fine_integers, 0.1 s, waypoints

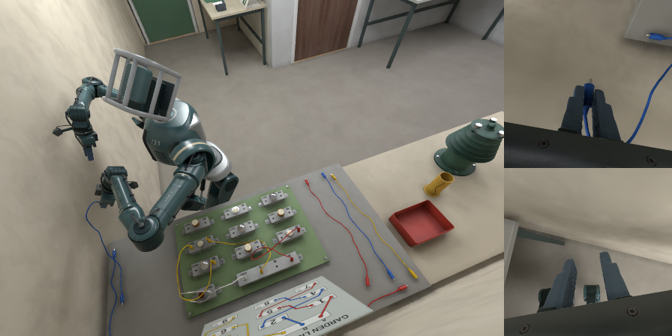R 385 -199 276, 42 4 -91, 11 -99 0, 30. L 429 41 208, 59 -28 -75, 42 91 0, 12. Base. Camera 167 822 1005, -32 -50 -80, -77 63 -9
38521,-19858,27562,-30438,-1670,-6755,3033,42870,4129,20841,5247,23777,-2018,1189,0,0,0

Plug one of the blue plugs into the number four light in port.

38459,-19871,27551,-30439,-1673,-6752,3033,42934,4159,20813,5129,23844,-2061,30,22,29,-1
